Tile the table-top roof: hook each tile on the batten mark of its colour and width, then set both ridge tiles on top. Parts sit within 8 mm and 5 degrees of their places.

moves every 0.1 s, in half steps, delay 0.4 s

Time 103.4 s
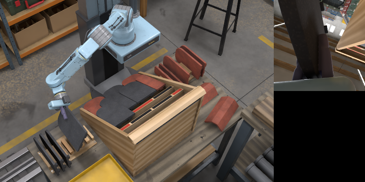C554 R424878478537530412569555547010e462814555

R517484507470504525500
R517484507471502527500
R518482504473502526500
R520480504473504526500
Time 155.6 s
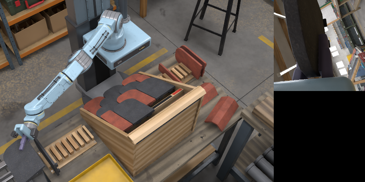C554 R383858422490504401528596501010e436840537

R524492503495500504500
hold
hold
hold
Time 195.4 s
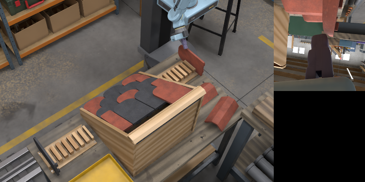C554 R581896613533567433577522560000e586784660

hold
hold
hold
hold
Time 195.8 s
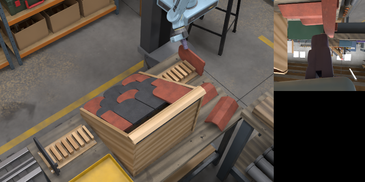C554 R581896613534568435577519561000e585784660

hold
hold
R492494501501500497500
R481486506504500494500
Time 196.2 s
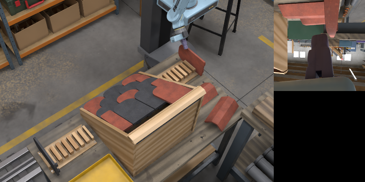C554 R581896613534568435577519561000e586784660

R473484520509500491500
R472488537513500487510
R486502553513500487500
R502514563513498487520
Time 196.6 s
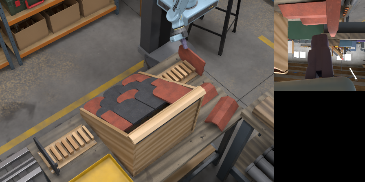C554 R580895613535568436577517561000e585784660

R512518549509498491500
R511512528504500494500e501506491
R509506514e506504492
R506502504502500499500e503502497
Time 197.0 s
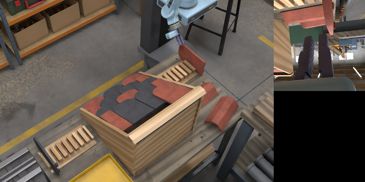C554 R576894622541570442578505562014e579781664

hold
R499500498
hold
R499502498
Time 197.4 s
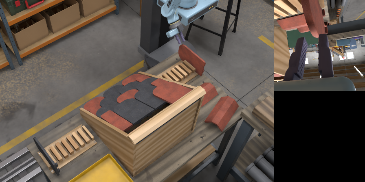C554 R578896628544571445578500562020e577782663

R506512492
R515524482
R526540470
R531552460
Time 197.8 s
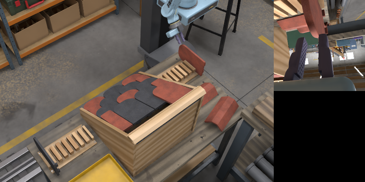C554 R578896628544571445578500562020e577782663

R530550463500498500500
R522536472
R511520482
R501508489
